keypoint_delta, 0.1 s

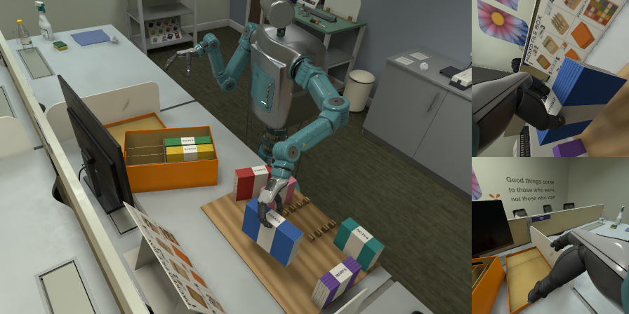R -232 800 1562, -29 70 -66, -95 -12 29, 96, tips 15 -12 123, 21 106 124, 4 106 125. L 183 871 718, 30 89 -34, 73 1 69, 44, tips 17 -17 125, 21 -76 125, 4 -76 125. Base. Camera 1862, 4 65 76, 100 -7 0

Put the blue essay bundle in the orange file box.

R500500501500500500500500500t500500500i500500500m500500500 L499452503489500489511500509t500468491i499521495m501510497 B500500500
